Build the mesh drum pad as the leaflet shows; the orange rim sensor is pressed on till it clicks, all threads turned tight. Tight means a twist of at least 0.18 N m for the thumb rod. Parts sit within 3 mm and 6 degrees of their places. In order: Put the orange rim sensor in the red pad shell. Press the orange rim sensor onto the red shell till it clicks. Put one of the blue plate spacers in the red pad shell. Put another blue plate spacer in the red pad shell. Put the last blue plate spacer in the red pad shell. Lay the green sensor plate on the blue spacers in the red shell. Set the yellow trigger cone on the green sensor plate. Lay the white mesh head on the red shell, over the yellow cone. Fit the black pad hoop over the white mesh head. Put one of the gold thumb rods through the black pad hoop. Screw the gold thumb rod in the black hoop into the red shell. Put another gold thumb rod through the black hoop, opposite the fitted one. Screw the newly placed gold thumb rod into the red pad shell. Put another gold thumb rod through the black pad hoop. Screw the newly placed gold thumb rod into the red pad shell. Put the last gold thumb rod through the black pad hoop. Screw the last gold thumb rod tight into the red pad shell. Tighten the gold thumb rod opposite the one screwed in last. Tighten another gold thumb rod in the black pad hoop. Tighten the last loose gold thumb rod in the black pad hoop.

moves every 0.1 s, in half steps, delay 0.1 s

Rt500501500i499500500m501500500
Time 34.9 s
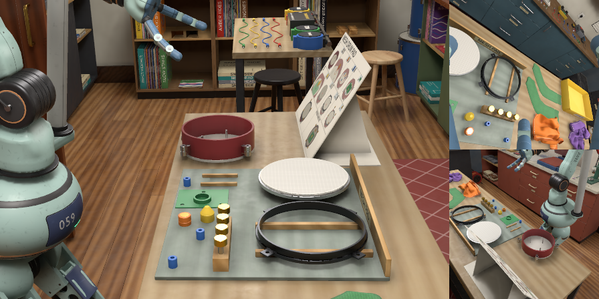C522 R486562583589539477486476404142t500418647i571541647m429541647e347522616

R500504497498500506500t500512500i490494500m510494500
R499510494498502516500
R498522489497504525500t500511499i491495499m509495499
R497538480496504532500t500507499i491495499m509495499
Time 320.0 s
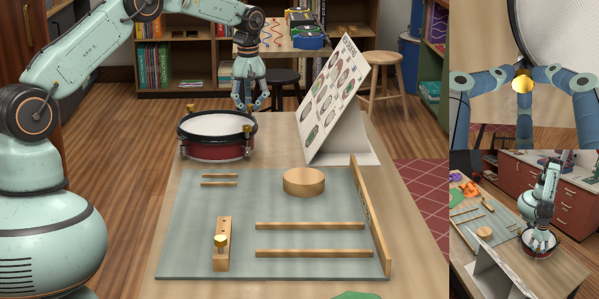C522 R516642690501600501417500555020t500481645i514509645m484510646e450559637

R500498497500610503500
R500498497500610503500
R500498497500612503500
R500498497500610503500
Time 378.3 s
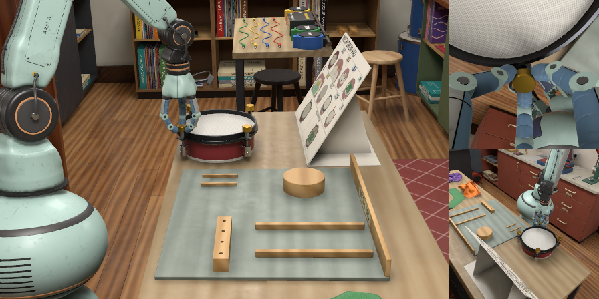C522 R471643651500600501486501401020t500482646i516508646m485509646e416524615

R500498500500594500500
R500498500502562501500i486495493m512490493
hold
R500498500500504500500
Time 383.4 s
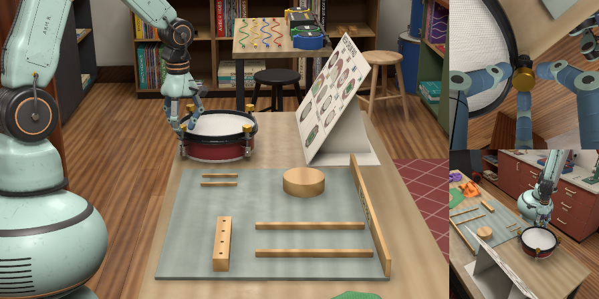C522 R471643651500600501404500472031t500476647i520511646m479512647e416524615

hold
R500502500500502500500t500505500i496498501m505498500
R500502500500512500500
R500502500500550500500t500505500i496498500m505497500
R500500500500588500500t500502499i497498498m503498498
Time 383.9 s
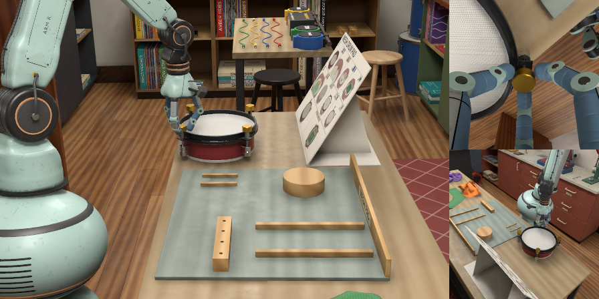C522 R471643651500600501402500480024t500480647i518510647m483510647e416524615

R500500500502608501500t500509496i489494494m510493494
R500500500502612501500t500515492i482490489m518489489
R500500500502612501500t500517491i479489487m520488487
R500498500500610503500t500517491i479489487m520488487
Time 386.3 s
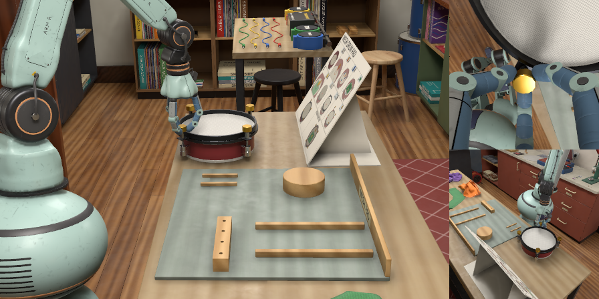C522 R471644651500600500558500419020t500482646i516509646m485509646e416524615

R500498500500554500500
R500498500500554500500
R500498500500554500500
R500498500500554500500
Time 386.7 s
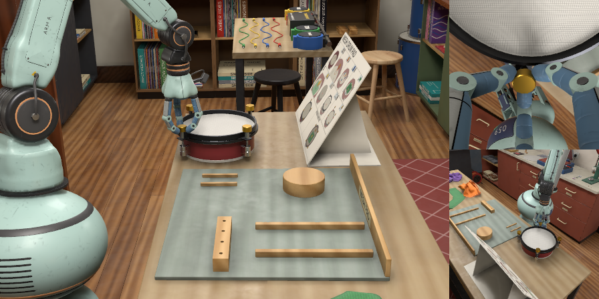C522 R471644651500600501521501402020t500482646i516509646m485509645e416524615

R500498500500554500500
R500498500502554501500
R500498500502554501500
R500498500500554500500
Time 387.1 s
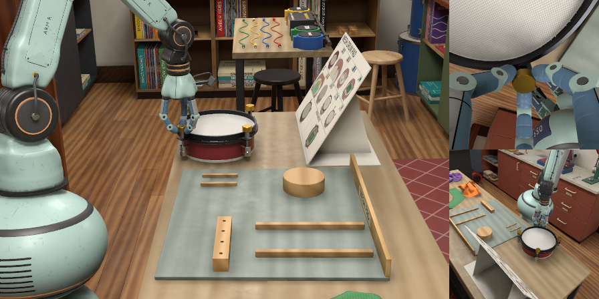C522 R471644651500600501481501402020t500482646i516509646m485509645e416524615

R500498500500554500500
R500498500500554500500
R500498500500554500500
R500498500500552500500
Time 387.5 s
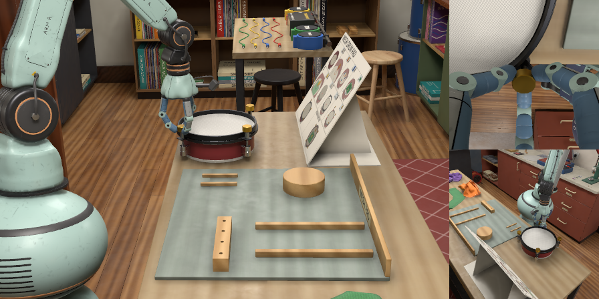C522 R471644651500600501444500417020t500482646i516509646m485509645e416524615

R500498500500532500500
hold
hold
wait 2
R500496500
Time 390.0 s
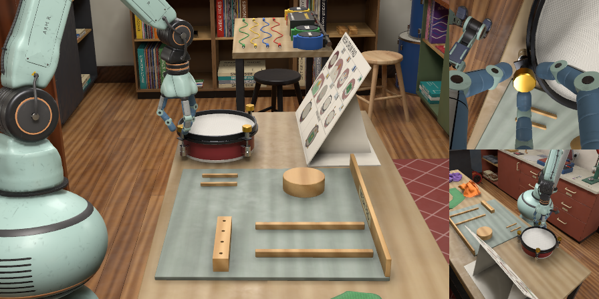C522 R471643651500600501600500497031t500477646i520512647m480512646e415524615

R500500500498410499500
R500500500500442500500
R500500500500478500500
hold
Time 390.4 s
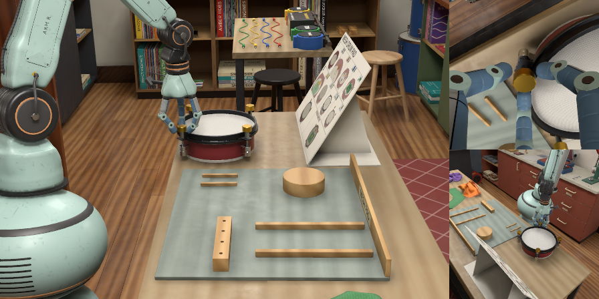C522 R471643651500600501583499555031t500477646i520512647m479512647e416524615

hold
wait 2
R500502500
hold
hold
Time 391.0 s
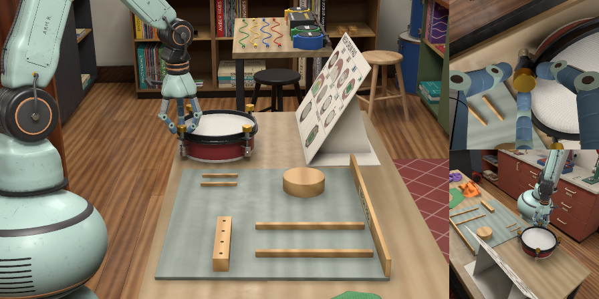C522 R471643651501600501582499557031t500477646i520512647m480512647e416524615

hold
R500500500500504500500t500504501i496497500m505497500
R500500500500506500500
R500500500500506500500t500505500i496497500
R500500500500506500500t500503499i496498499m504497498
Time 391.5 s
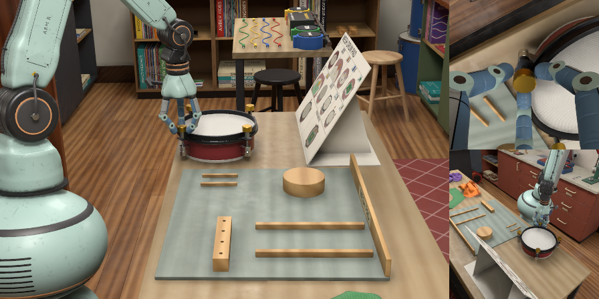C522 R471643651501600501584499555025t500479647i518510647m482510647e416524615

R500500500500508500500t500507496i491495495m510494494
R500500500500510500500t500508496i489494494m512493493
R500500500502526501500i489494494
R500500500502544501500t500511495i485492492m515491492
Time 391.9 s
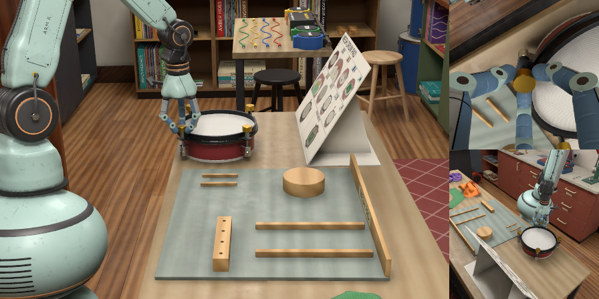C522 R471643651501600501587499549021t500482646i516509646m484509646e416524615

R500498500500554500500t500512494i484492491m516490491
R499498502500556500500
R499498502502554501500
R500498500502556501500t500512494i483492490m516489490
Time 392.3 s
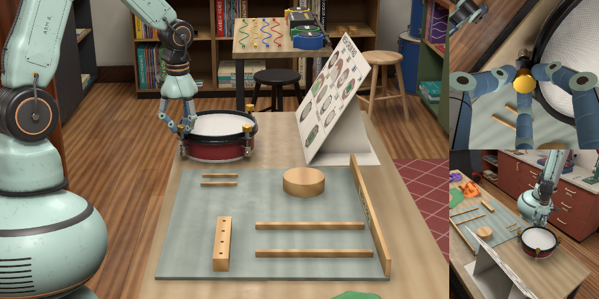C522 R471644651501600501599499515020t500482646i516508646m485509646e416524615

R500498500500556500500t500514493i480491489m518488489
R500498500500554500500t500511495i483493491m515490491
R500498500502554501500
R500498500502554501500
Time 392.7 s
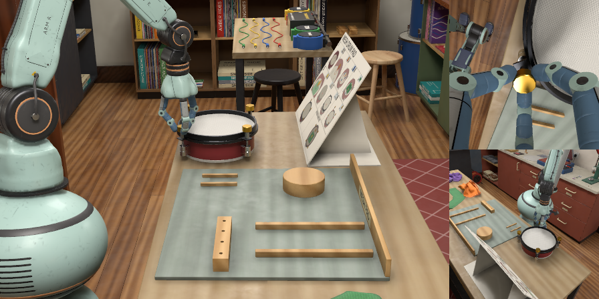C522 R471644651501600501597500474019t500482646i516508646m485509646e416524615

R500498500500554500500
R500498500500554500500
R500498500500554500500
R500498500502556501500
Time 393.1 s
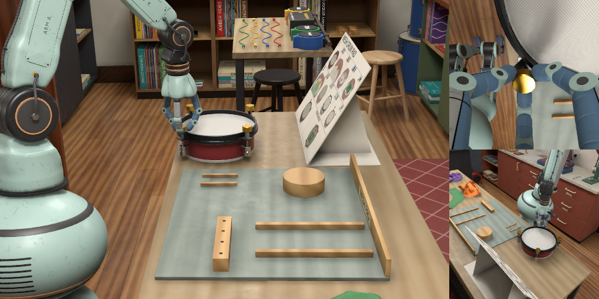C522 R471644651501600501578500438020t500482646i516508646m485509646e416524615

R500498500502556501500
R500498500500554500500
R500498500500554500500
R500498500502556501500
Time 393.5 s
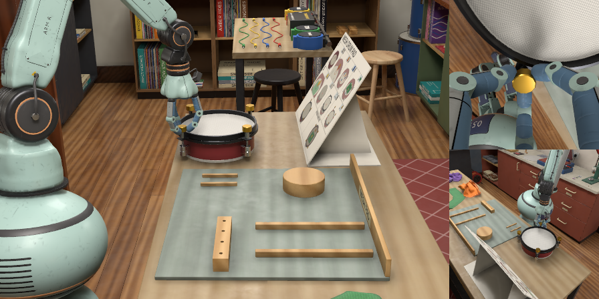C522 R471644651500600501547500412020t500482646i516508646m485509646e416524615

R500498500502556501500
R500498500500554500500m514489492
R500498500500554500500
R500498500500554500500
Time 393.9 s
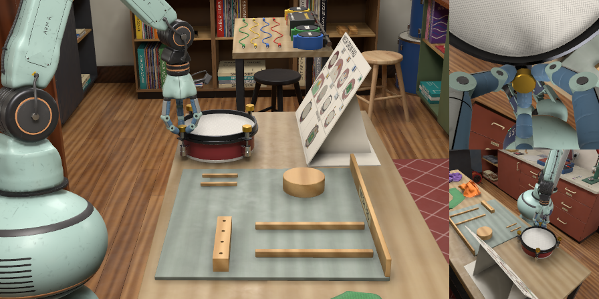C522 R471644651500600501507501400020t500482646i516508646m485509646e416524615

R500498500502556501500
R500498500502554501500
R500498500500556500500
R500498500500556500500t500514494i480493490m516487490
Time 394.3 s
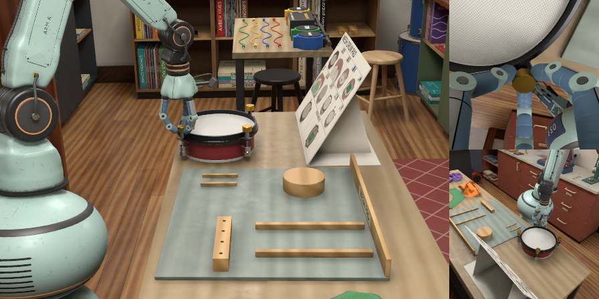C522 R471644651500600501467501406020t500482646i516508646m485509646e416524615

R500498500500556500500t500515492i478492488m518486488
R500498500500550500500t500517491i476491486m520484486
R500498500500532500500
hold
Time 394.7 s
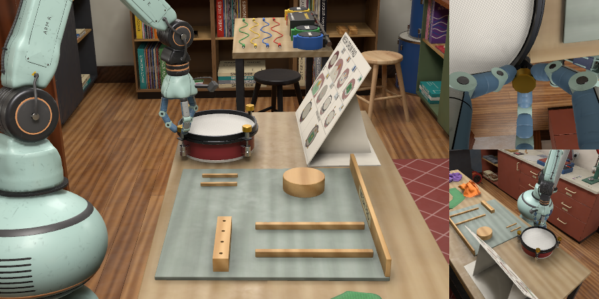C522 R471644651501600501433501426019t500482646i516507646m486509646e416524615

Ri475492486
R500500500
hold
Ri475493486m518483487
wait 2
R500500500500498500500t500515492i478491487m518486488
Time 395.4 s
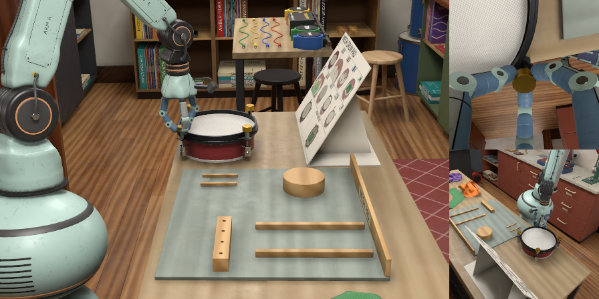C522 R471644651501600500430501429019t500482646i516507646m486509646e416524615

R500500500500488500500t500507497i489497496m508493496
R500500500500452500500t500499500i501500500m499500500
R500500500498416499500t500497500i502501500m498501500
R500500500498398499500t500497500i503501500m498503500
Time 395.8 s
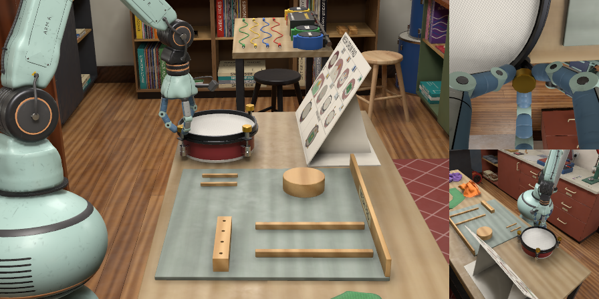C522 R471644651500600501449501414022t500481646i517509646m483509646e416524615

R500500500498392499500
R500500500500392500500
R500500500500400500500m498501500
R500500500500436500500t500499500i501501500
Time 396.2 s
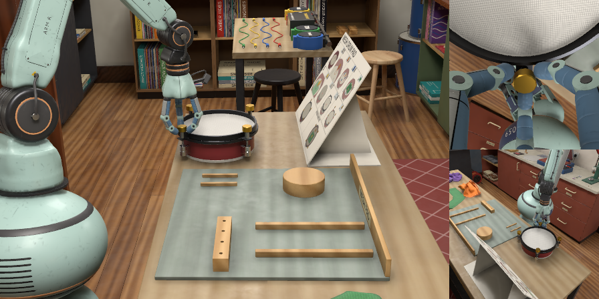C522 R471644651500600501525500403027t500478646i519510646m482512646e416524615

Rt500498500m498500500
Ri501502500m498500500
hold
Rt500504501i496499501m503497501
R500500500500502500500t500504501i497499501
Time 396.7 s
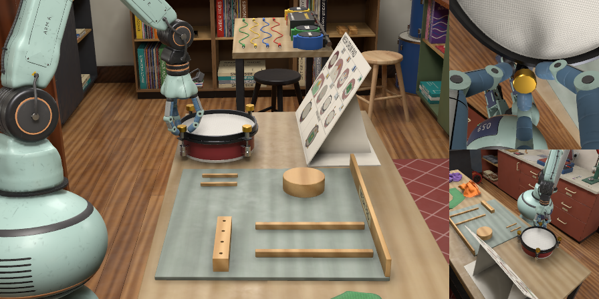C522 R471644651500600501542500409030t500477646i520511646m480512646e416524615

R500500500500512500500i496498500m504498500
R500500500500540500500t500502499i497498498m504498498
R500500500500564500500t500508497i489494495m511494495
R500500500500548500500t500514493i483490490m517490490
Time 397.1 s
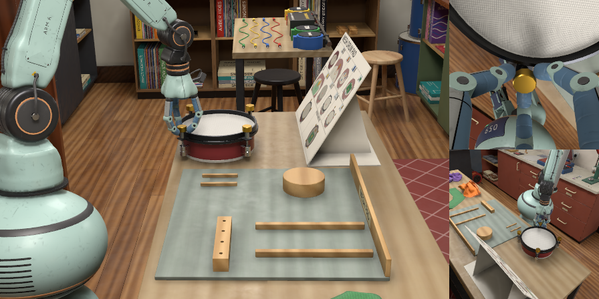C522 R471644651500600501530500405023t500480647i518510647m483510647e416524615

R500500500500518500500t500518491i477489487m521486486
Ri476490486m520485486
hold
R500498500500504500500t500517491i475490486m520484486
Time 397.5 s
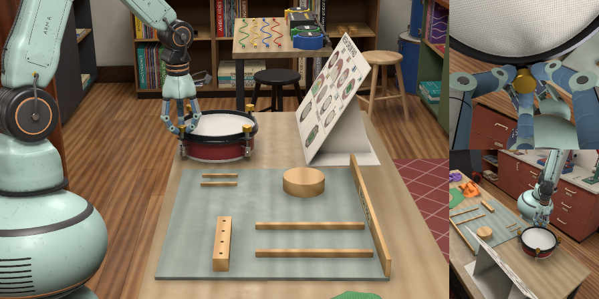C522 R471644651501600500509500400019t500482646i517507646m486511646e416524616

R500498500500534500500i475491486
R500498500502560501500
R500498500502546501500i475492486m519483486
R500498500500518500500
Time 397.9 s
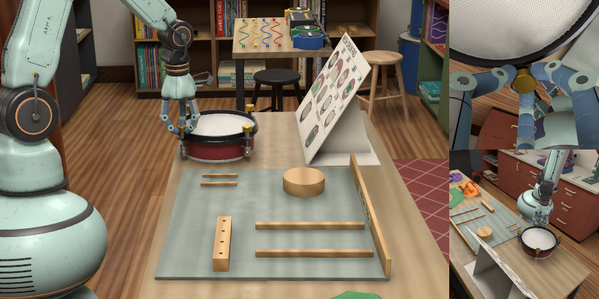C522 R471644651500600501487501401019t500482646i517506646m487512646e416524615

Ri474494486m517480486
hold
hold
Ri473495486m517479486
hold
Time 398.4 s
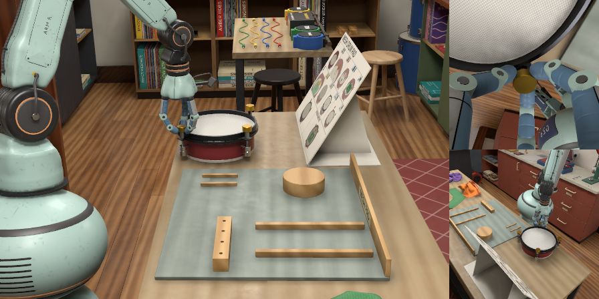C522 R471644651500600501479501402019t500482646i517506646m487512646e416524615

R500496500i472496486m516478486
hold
hold
R498498499500528500500i473497486m516478486
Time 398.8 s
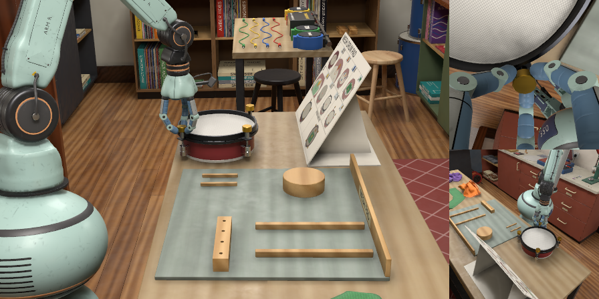C522 R471644651500600500479501402019t500482646i517506646m486511646e416524615

R498498499500550500500
R498496499500538500500t501516492i474498487m515478487
R500496500500516500500
hold
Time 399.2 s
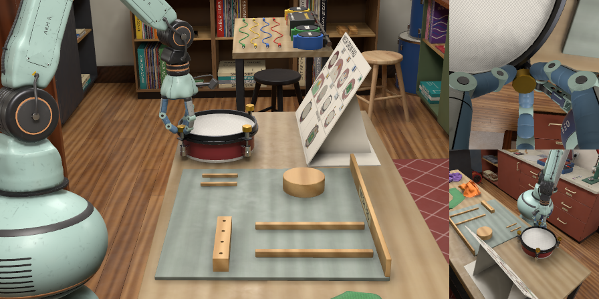C522 R471644651501600500457500410019t500482646i517506646m486511646e416524615

Rt501516492i474500487m514477486
R497498500t501512494i481496490m514485490
R497498500500498500500t500504499i493500498m504494498
R498498499500494500500t500499500i501500500m499501500
R500498500500488500500t500497500i502502500m497501500
R500498500500484500500t500497500i503502500m496501500
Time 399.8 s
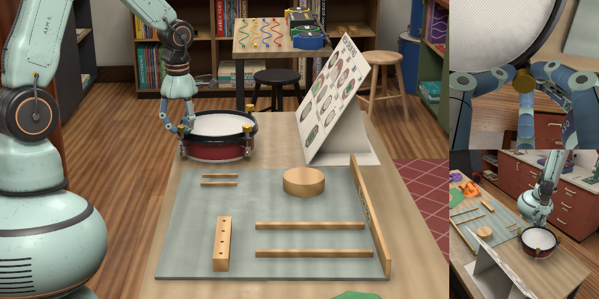C522 R471644651501600500459501409022t500481647i518506646m485512647e416524615

Rm497501500
Rt500499500i501501500
Rt500499500i501503500m498500500
Rt500498500i500503500m498499500
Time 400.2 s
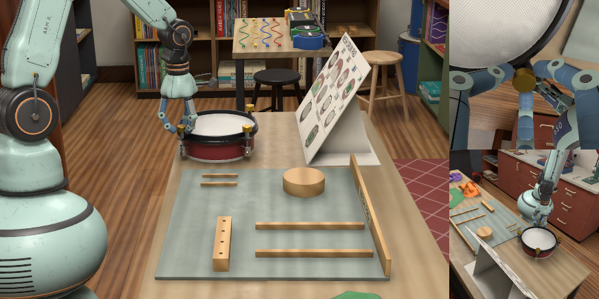C522 R471643651501600500465501406028t500478646i521508646m482513647e416524615

Ri500503500m498499500
hold
R500502500
Ri500501500
hold
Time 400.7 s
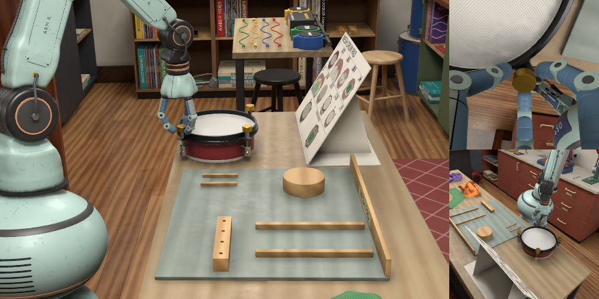C522 R471643651501600500465501406031t500476646i520511646m480512647e416524615

hold
R500482500
R502462501501498498500
R510458510504490495500
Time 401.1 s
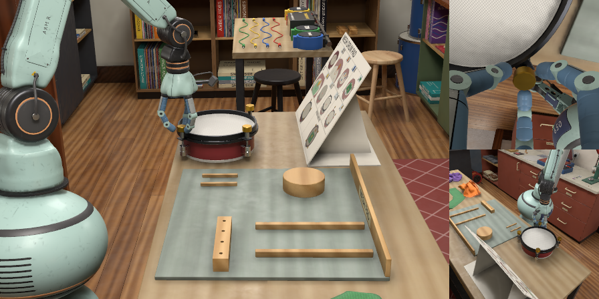C522 R471641651501600501465501406031t500476646i520512646m480512647e415524615

R521466518505480489500
R536478532509474484500
R548488543511472481500
R558492550511472478500
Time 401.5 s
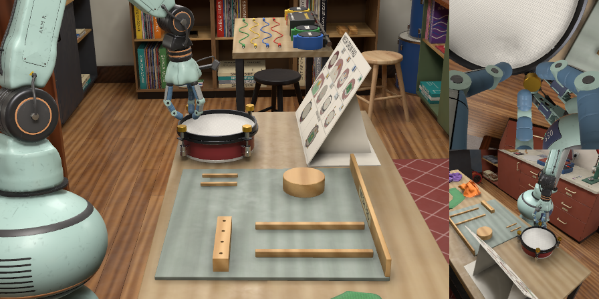C522 R477635656509599507480508402031t500476646i520512646m480512647e412522613

R564494555508470479500
R571496559506468482500
R577496564501466486500
R581496569495466494500
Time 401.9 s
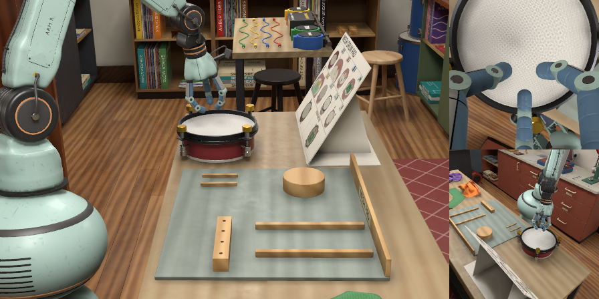C522 R491633669520597515505515401031t500476646i520512646m480512647e418525617

R579498568490466500500
R571502562487468508500
R566504556483470513500
R558504550483472517500
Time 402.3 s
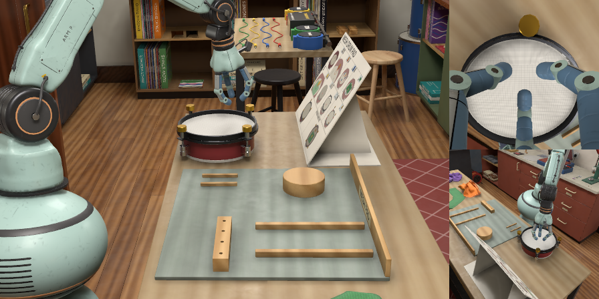C522 R507633683513599511529506405031t500476646i520512646m480512647e433536627

R550506544485474517500
R535508530488478513500
R520508517493484510500
R508504509498490503500
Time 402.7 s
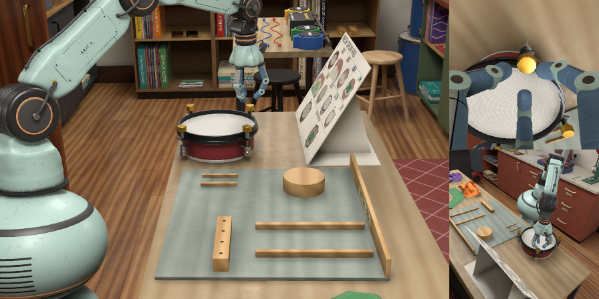C522 R516634690501600500546500411031t500476646i520512646m480512647e448555636

R503500502500496500500
hold
hold
R501518496
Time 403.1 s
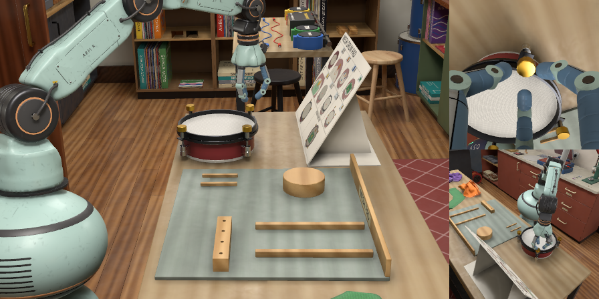C522 R516634691500600500548500413031t500476646i520512646m480512647e450559637

R502534494503500500500
R501538496
R500532497
R500518500
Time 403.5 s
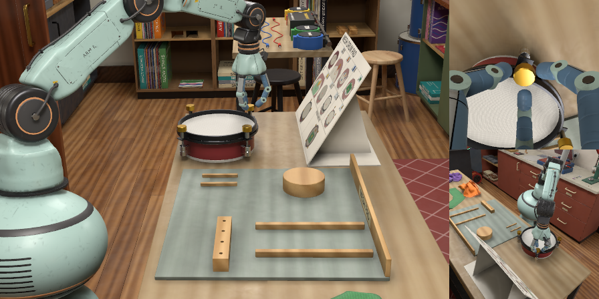C522 R517641690500600501548501413031t500476646i520512646m480512647e450559637

hold
hold
hold
R500500500500498500500
R500500500498488499500
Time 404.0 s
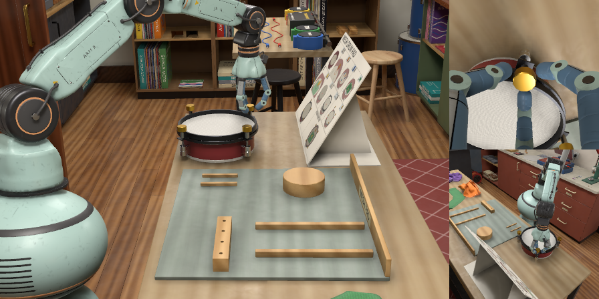C522 R517642690500600501549501413031t500476646i520512646m480512647e450560638

R501500498498450499500
R500500500498412499500
R500500500501392498500
R500500500501390498500
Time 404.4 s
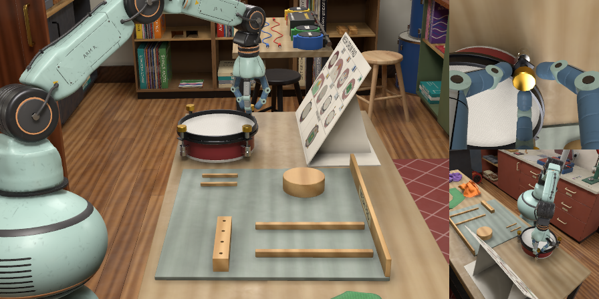C522 R517642690500600501582500443031t500476646i520512646m480512647e450560638

R500500500498388499500
R500500500498388499500
R500500500498390499500
R500500500500388497500
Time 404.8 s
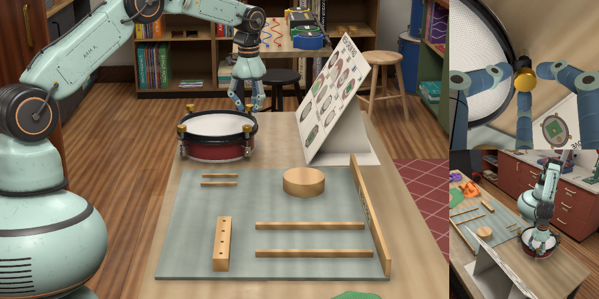C522 R517642690500600501597500523031t500476646i520512646m480512647e450560638

R500500500500390497500
R500500500498390499500
R500500500498388499500
R500500500498388499500
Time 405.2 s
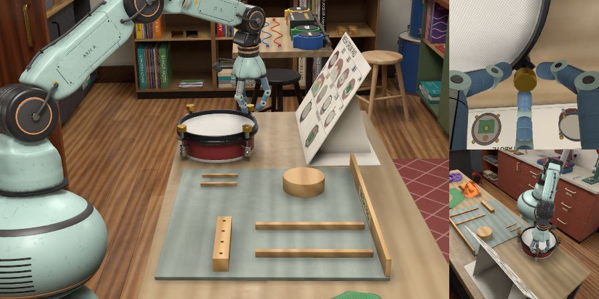C522 R517642690500600501550499587031t500476646i520512646m480512647e450560638

R500500500500388497500
R500500500500390497500
R500500500498390499500
R500500500498388499500
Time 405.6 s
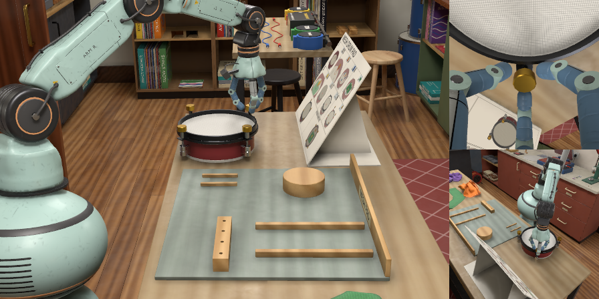C522 R517642690501600501469499595031t500476646i520512646m480512647e450560638

R500500500498390499500
R500500500500386497500
R500500500500388497500
R500500500498390499500
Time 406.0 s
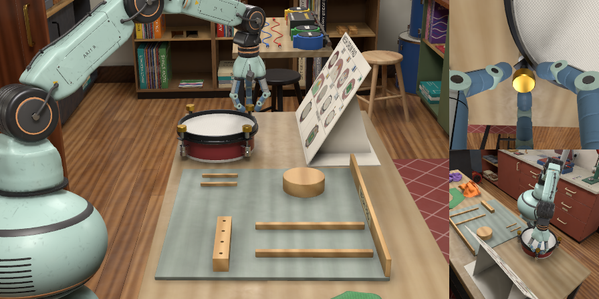C522 R517642690501600501409500541031t500476646i520512646m480512647e450560638

R500500500498388499500
R500500500498396499500
R500500500501436498500
R500500500500476500500
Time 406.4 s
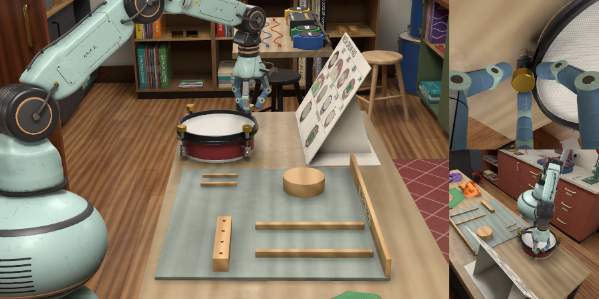C522 R517642690500600501406501466031t500476646i520512646m480512647e450560638

R500500500500496500500
hold
hold
R500500500500504500500t500505500i496498500m504497500
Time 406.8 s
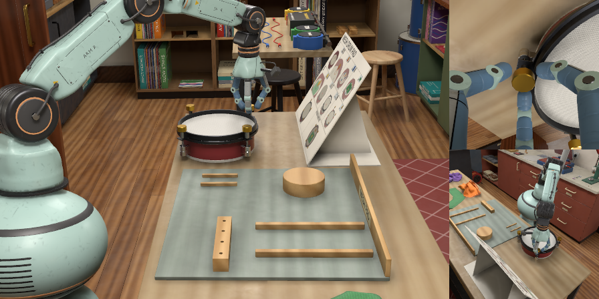C522 R517642690500600501408501462031t500476646i520512646m480512647e450560638

R500500500500514500500
R500500500500550500500m504497500
R500500500502588501500t500501500i500499500m501499500
R500500500500606503500t500506497i493496496m508495496
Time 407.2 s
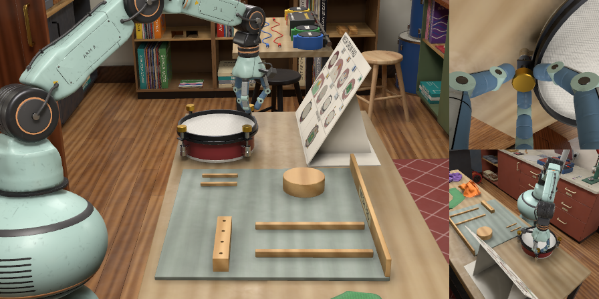C522 R517642690501600501401501487024t500480647i517510646m483510647e450560638

R501500498500610503500t500513493i484491491m517490490
R500500500500610503500t500519490i478488486m523486485
R498498499502610501500t500517491m521486486
R498498499502610501500t500511495i486493493m514489492
